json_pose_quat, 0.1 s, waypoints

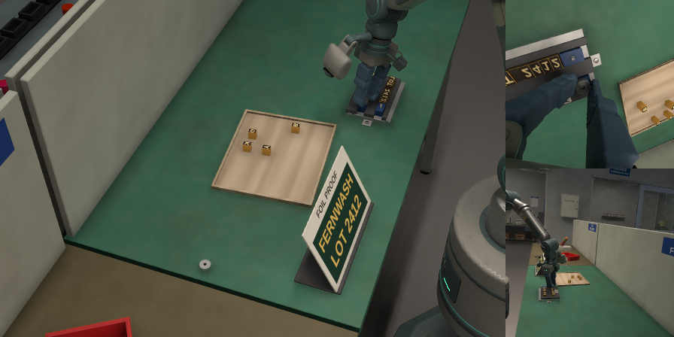R 347 -366 48, 18 15 -97, 77 60 23, 22. Base. Camera 547 1065 1225, 3 -71 -70, -100 -2 -3
{"arm": {"position": [0.347, -0.366, 0.048], "rotation": [0.049, 0.434, 0.893, 0.107], "gripper": 0.022}, "base": [0.000, 0.000, 0.000]}

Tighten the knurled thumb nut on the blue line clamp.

{"arm": {"position": [0.348, -0.367, 0.047], "rotation": [0.054, 0.500, 0.858, 0.104], "gripper": 0.000}, "base": [0.001, 0.001, 0.000]}
